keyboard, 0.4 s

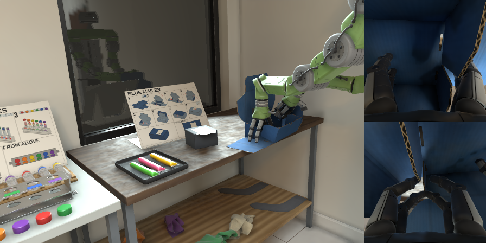R 501 353 1433, -39 80 45, -76 0 -64, 17, tips 18 -16 146, 18 16 147, -18 4 144, -18 -6 144. L 361 411 1276, -1 100 1, -71 0 -70, 126, tips 18 75 146, 18 -74 146, -18 -74 146, -18 74 147. Base. Camera 426, -2 24 97, 100 7 0

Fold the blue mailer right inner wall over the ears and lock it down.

R> f1 w1 x1 middle 0 0 -1 ring 0 3 -1 L> a1 r16 x25
